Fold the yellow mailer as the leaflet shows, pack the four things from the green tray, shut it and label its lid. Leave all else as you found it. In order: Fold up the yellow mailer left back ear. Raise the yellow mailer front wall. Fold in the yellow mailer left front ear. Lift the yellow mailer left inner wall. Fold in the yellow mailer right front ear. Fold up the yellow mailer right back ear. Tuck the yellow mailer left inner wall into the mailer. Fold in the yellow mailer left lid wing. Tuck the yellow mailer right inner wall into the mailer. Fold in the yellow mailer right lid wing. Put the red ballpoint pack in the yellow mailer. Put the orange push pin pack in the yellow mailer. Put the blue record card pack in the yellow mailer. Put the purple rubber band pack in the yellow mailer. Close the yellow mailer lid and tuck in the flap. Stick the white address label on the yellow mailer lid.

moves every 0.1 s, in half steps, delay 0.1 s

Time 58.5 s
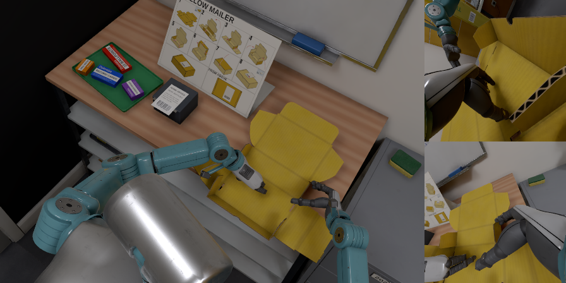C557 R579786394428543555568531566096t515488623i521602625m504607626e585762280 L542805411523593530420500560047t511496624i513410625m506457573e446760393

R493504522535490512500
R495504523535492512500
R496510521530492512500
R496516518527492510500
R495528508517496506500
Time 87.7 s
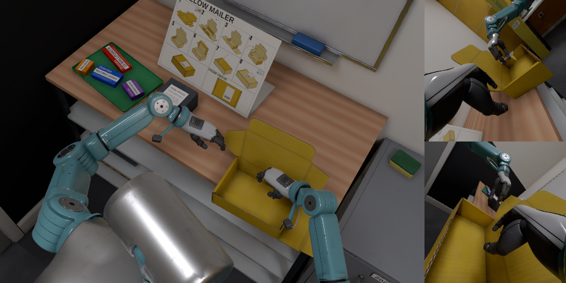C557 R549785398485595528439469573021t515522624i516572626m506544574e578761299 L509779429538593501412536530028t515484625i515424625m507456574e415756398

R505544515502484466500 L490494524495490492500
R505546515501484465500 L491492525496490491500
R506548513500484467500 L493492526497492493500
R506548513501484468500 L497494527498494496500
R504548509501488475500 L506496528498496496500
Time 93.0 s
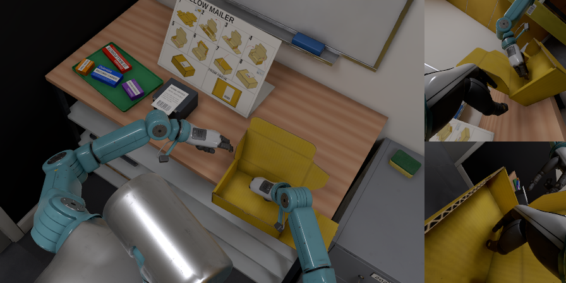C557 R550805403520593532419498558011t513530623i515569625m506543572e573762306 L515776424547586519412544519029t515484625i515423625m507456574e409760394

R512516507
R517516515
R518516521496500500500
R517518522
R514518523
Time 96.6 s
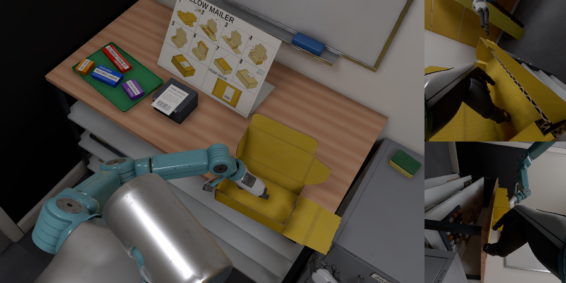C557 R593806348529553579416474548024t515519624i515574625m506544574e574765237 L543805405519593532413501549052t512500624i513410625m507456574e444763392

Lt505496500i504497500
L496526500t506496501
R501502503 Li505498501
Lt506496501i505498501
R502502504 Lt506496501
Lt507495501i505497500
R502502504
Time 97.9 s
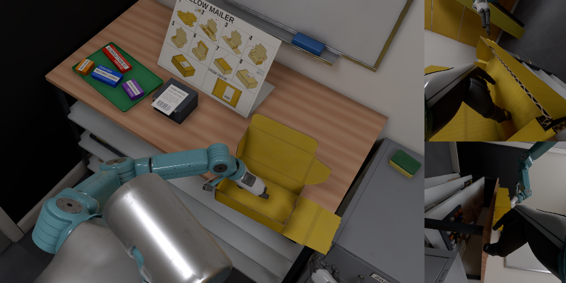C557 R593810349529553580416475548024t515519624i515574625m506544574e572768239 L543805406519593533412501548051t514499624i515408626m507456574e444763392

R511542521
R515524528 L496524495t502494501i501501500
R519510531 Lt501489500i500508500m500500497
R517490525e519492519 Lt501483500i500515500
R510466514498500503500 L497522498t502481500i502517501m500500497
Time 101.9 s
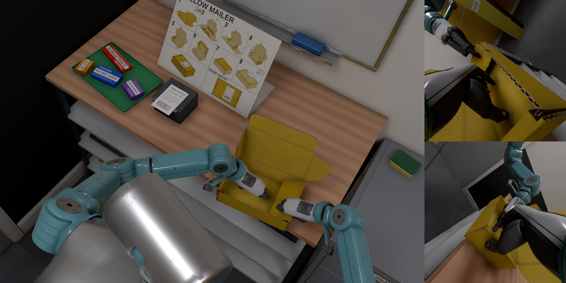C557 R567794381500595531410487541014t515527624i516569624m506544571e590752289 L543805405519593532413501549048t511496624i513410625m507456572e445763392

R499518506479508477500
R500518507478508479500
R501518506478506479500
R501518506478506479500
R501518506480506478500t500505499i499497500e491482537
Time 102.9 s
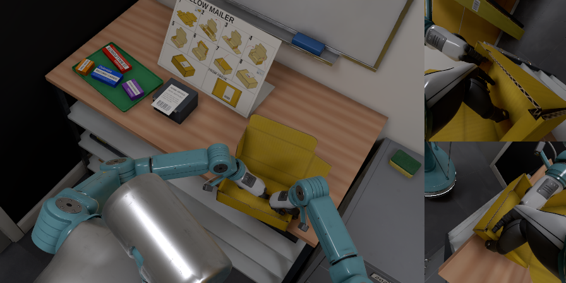C557 R567799382540592496420537547012t515527624i516565624m506544570e586744306 L543805405519593532413501549047t511496624i513410625m507456572e445763392

Rt500514496i501492498
R508516498i501490498
Rt500515496i501489497m500500499
R502502504500500500500t501516496i502488497
Ri502487497
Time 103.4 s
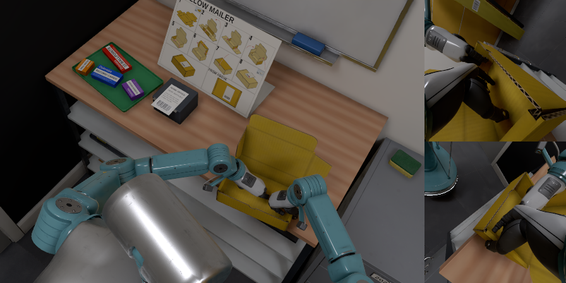C557 R567799382540591496420538547012t515528624i515566624m506544569e585744308 L543805405519593532413501549047t511496624i513410625m507456572e445763392

Rt500517495i502486496m500500499
R501504503t500518495i502485496
R501502503500500500500t500519494i502484495
Rt500520494i502483495
R501502503t500521493i502482494m500500499
hold
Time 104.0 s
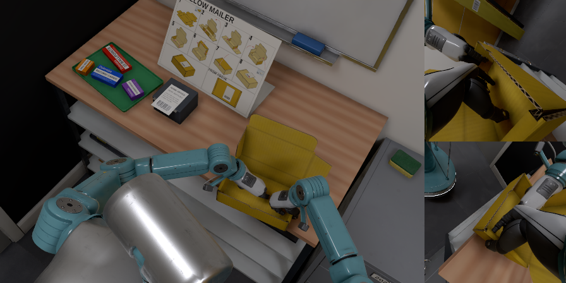C557 R567799382538592497419535547010t515529624i516565624m506544568e586744307 L543805405519593532413501549048t511496624i513410625m507456572e445763392

Rt501523493i503481494
Rt502523492i504480493m500500499
Rt502524492i504479493
Rt501525491i503478492
hold
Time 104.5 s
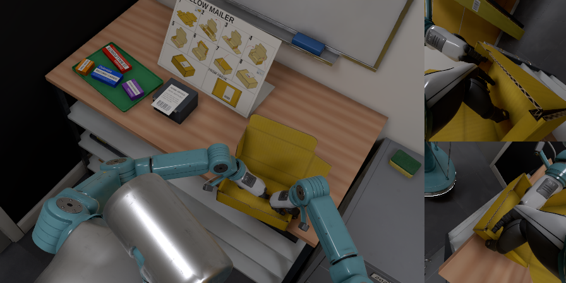C557 R567799382538592497419535547009t516530624i516564624m506544567e586744307 L543805405519593532413501549048t511496624i513410625m507456572e445763392

Rt501526490i503479492
Rt502526490i504480492m500501499
Rt502526490i504481492
Rt502529488i504480491
Rt502529487
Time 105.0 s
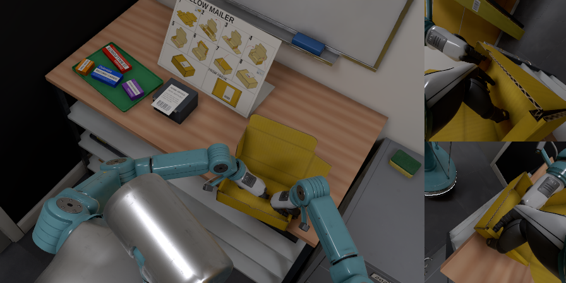C557 R568799382540592496420536547000t516534623i519554622m506544565e586744307 L543805405519593532413501549048t511497624i513411625m507456572e444763392

Rt502530486m500500499
Rt503531486i504483492
Rt503532485i504481491
Ri504480490m500500499
R495504504t502527488i503483492
R499510502500498504500t502523491i502488495m500500499
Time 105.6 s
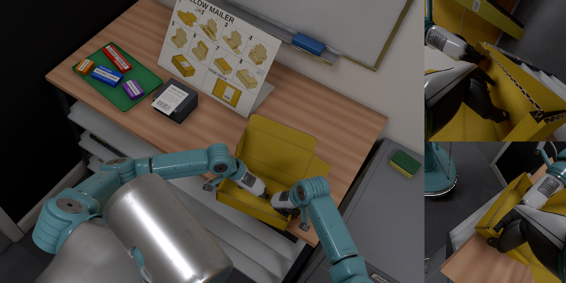C557 R568799382539592496420536547000t515535623i517554622m506545564e586744307 L543805405519593532413501549048t511497624i513411625m507456572e444763392

R503512499503498511500t501519493i500491497
R504510498505496515500t500517494i499494497
R506508499507496516500t501515495i501495498m500501499
R504506500507498519500t502513496i501495498
R504504500507498519500i501495498
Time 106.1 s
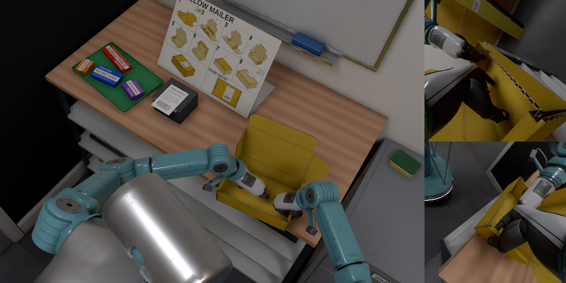C557 R568799381528596502415524547000t514536622i517556623m506545563e587745303 L543805405519593532413501549048t511497624i513411625m507456572e444763392

R503502499508496517500i500495499
R503502499510496518500t501510497
R503502499509496520500i501495498
R504504500507498519500t501512497i501492498
R504508500505498515500
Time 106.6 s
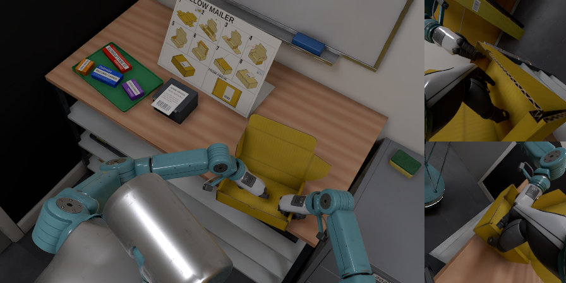C557 R569799381512599510411506545000t514537622i516557623m506546562e588748298 L543805405519593532413501549048t511497624i513411625m507456572e444763392

R503514499504498509500i501493498
R502524501
R502530501501500503500t502511496
R503534499t502511497i501493497
R503534499
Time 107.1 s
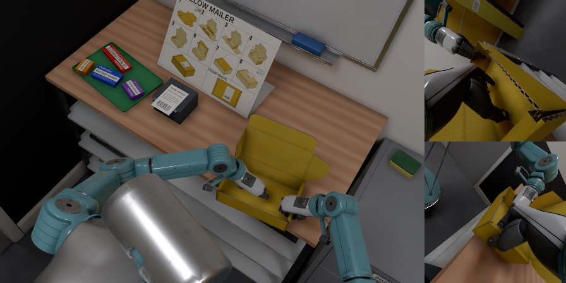C557 R568799381507599514411500545000t514536623i517555623m506546561e588749297 L543805405519593532413501549048t510496624i513410625m507456572e445763392

R504534498
hold
hold
Rt502513496
Rt501508498i500497499m500499502
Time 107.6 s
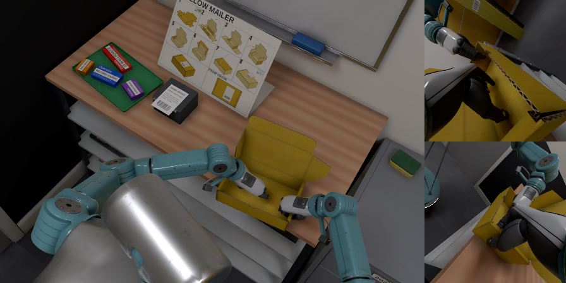C557 R568800382507599514411500545001t514534624i517554623m506546560e588750297 L543805405519593532413501549048t510496624i512410625m507456572e445763392

R504530498t500502500i500499500m500500501 L496522500
R504528498t500499500i500501500
R507520497t500499500i500502500m500500501 L496524500
R507510497t500499499i500503500
R505494496500500504500t500499499i499503500
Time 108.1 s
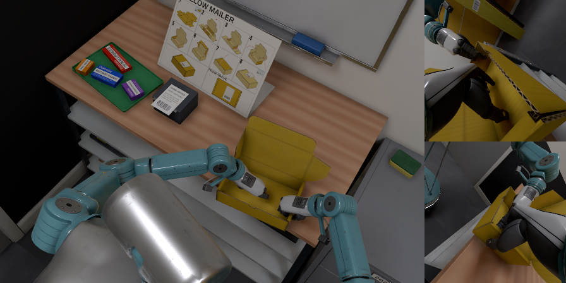C557 R568800382507599513410500544004t514531624i517555623m506546559e588750298 L543805405519593532413501549048t510496624i512410625m507456572e445763392

R503474499501500506500t501493500i499509502m500499502
R498452503504500509500t501487500i499516502m500498506
R499444506504500512500t500488501i499516502m500498510
R512450507506506513500t500492500m500500508
R529460511509514515500i500505500m500500506
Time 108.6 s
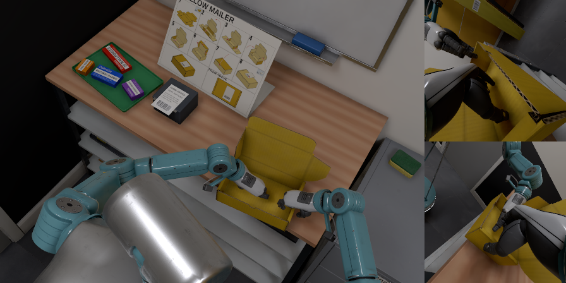C557 R568790382500599515411493545024t515519624i515573625m506544568e589748297 L543805405519593532413501549048t510497624i512411625m507456572e444763392

R548472514510522518500m500500505
R563482516511528521500i500502500e509496482
R567484518511530521500
R568484516512530519500
R568484516512530519500
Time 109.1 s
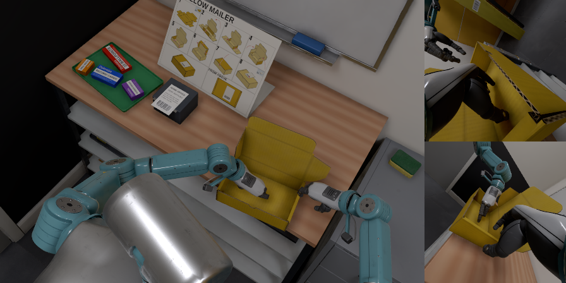C557 R582782386488596526426473562028t515517624i515577625m506544574e591746293 L543805405519593532413501549048t510497624i512411625m507456572e444763392

R568484516512530519500
R567484518512530519500
R565486524508528517500
R557492545505518510500
R546498562504508505500
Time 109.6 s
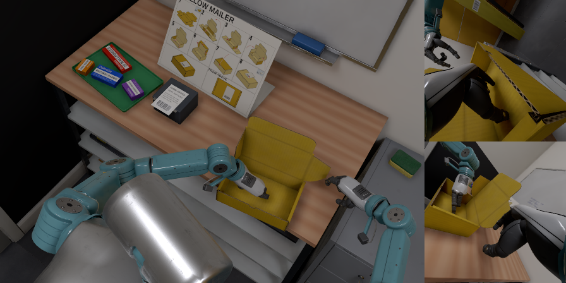C557 R599777392481590539451456575028t515517624i515577625m506544574e591747292 L543805405519593532413501549048t510497624i512411625m507456572e444763392

R525500546
R508500517500502500500
R503502502
hold
R495504504
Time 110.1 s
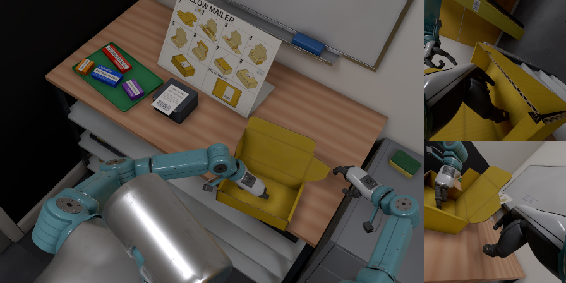C557 R604777399480589541453454576028t515517624i515577625m506544574e588742305 L543805405519593532413501549048t510497624i512411625m507456572e444763392

R469502509501494498500
R444502510502488497500
R445502489504484493500
R458504465507482488500e516524444
R459504460510488485500e518526429
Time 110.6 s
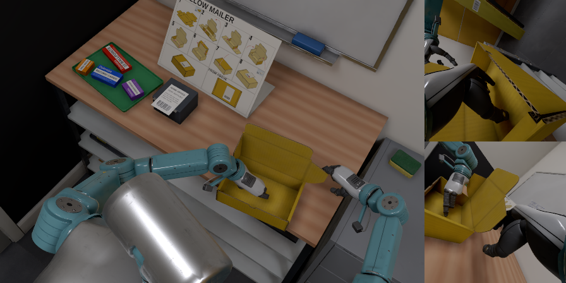C557 R594777398481589542445455570028t515517624i515577625m506544574e588746301 L543805405519593532413501549048t510497624i512411625m507456572e444763392

R449504473513496482500e513528430
R439502495516500482500e502524452
R439500518516502482500e496516481
R448500538513502482500
R457502551512500484500
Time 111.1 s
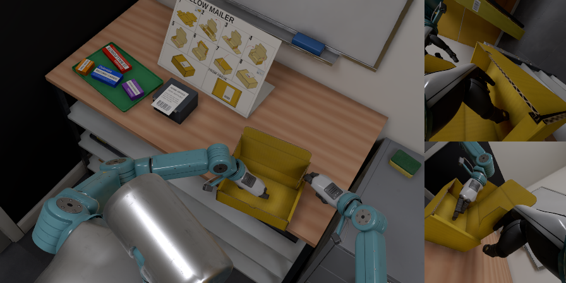C557 R581777395494585552436457564026t515517624i515574625m506544574e590752287 L543805405519593532413501549048t510497624i512411625m507456572e444763392

R474502561511500486500i501504500
R487502563509502489500i500505501
R495500549504502493500i500507501
R501500529502500497500
R503502514i499506500
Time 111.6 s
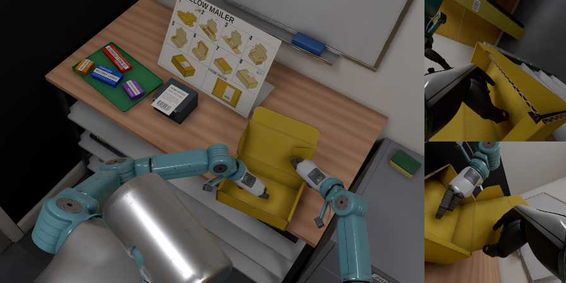C557 R575776408503581558432458561027t515517624i516575625m506544574e586753297 L543805405519593532413501549048t510497624i512411625m507456572e444763392

hold
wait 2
Ri499506500
R502502504
R504502490499500502500i499505501
R505502473497500505500
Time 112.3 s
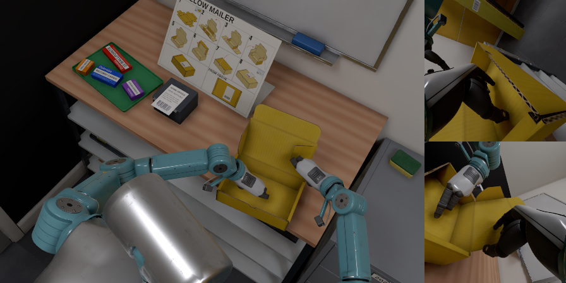C557 R575777409502581559432458560028t515517624i515578625m506544574e586753298 L543805405519593532413501549048t510497624i512411625m507456572e444763392

R515502450492500509500
R529502435488500516500i499500500
R548502438487498518500i499499500
R560502450488498516500i500498499
R543502473491500511500i500497499
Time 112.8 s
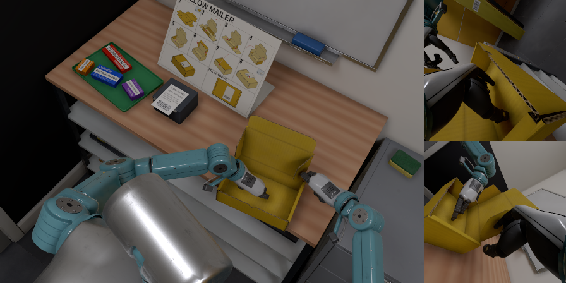C557 R582777394493585552436456563030t515517624i514581626m506544574e590753288 L543805405519593532413501549048t510497624i512411625m507456572e444763392

Ri501497499
Ri501498500
hold
hold
hold
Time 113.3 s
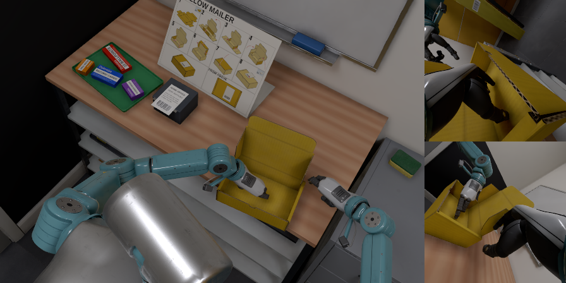C557 R586777392490586550438456565028t515517624i515577625m506544574e591752286 L543805405519593532413501549048t510497624i512411625m507456572e444763392

hold
R487508494492490495500t501504500i500495500 L489496491m500500501
R472514485482480487500 L483468482t505501501i503497501
R463514479479478485500t500504500 L483442482t503503500i502497500m500500502
R463514479479478485500t500503500i500496500e508476517 L477434488t501503500
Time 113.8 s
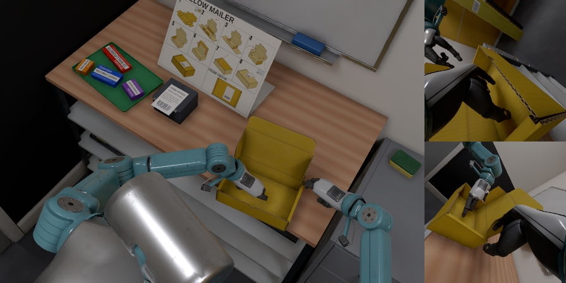C557 R581779389492591540428467561022t515520624i515572625m506544574e592750288 L540799402517593532413500549051t515498624i515408626m507456573e442762393

R465516481478478486500t500503500i500496500 L472436492
R465516481478478486500t500503500 L468440499i500499500
R462516481479478485500t499500500i500499500 L461448502
R465516481479478485500t500508499i500492499m500500499 L453458504
R473522486481482488500t500501500i500499500m500500501 L444470507
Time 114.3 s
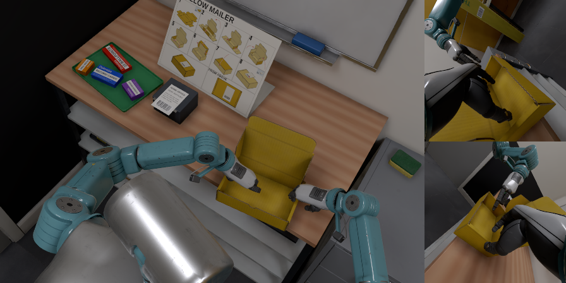C557 R572783383498598522414487550018t515523624i516569625m506544574e592746293 L532785402518593532413500549054t515500624i515406625m507456574e436758397

R481528493487488490500t500505499i500495499m500499500 L435480509
R489534495493496493500t500499501i500503501m500500501 L433486510
R494538499496500495500 L432486511
R497542501498500496500 L433484513
R499540502498500496500t500499500 L439486511
